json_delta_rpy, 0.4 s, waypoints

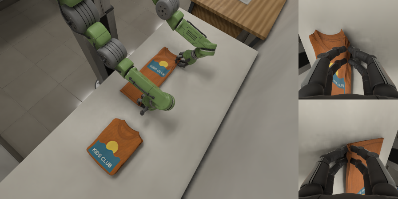R 443 -203 822, -47 1 -88, -88 3 47, 0, tips 18 -5 146, 18 11 147, -18 9 147, -18 -8 147. L 456 203 822, -47 2 -88, 88 -3 -47, 0, tips 19 5 146, 18 -11 147, -18 -10 147, -18 7 146. Base. Camera 600 -449 1622, -16 34 -93, 80 60 8

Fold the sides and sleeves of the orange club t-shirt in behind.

{"right": {"position": {"x": 0.9, "y": -0.2, "z": 2.5}, "rotation": {"roll": -0.5, "pitch": -8.4, "yaw": -0.3}, "grip": 0.19, "thumb": {"thumb_x": 0.0, "thumb_y": -15.9, "thumb_z": 0.4}, "index": {"index_x": 0.0, "index_y": 9.3, "index_z": -0.7}, "middle": {"middle_x": 0.0, "middle_y": 11.8, "middle_z": -0.5}, "ring": {"ring_x": 0.0, "ring_y": -13.0, "ring_z": -0.4}}, "left": {"position": {"x": 1.4, "y": -0.3, "z": 2.1}, "rotation": {"roll": 0.1, "pitch": -8.3, "yaw": -0.2}, "grip": 0.19, "thumb": {"thumb_x": 0.0, "thumb_y": 15.7, "thumb_z": 0.5}, "index": {"index_x": 0.0, "index_y": -9.2, "index_z": -0.3}, "middle": {"middle_x": 0.0, "middle_y": -11.2, "middle_z": -0.5}, "ring": {"ring_x": 0.0, "ring_y": 14.0, "ring_z": 0.2}}, "base": {"forward": 0.1, "left": 0.0, "turn_left": 0.0}}
